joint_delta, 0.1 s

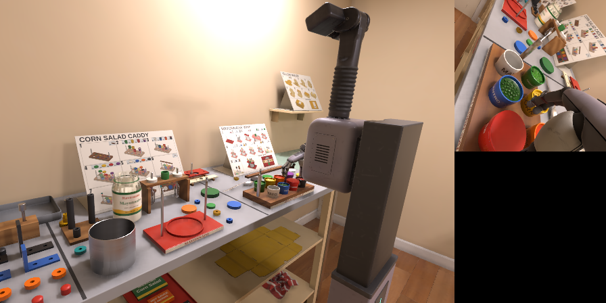R joints 115 113 57 136 -82 -59 -36, 314 -235 952, 0 1 -100, 56 83 1, 74, tips 12 -4 105, 20 83 105, 5 83 105, -8 34 55. Torso joints 813. Base. Camera -291 806 1317, 69 -68 -23, -69 -72 6

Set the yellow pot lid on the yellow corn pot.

R541500597465574401519501t500500500i500499500m500500500r500500500 B500500500
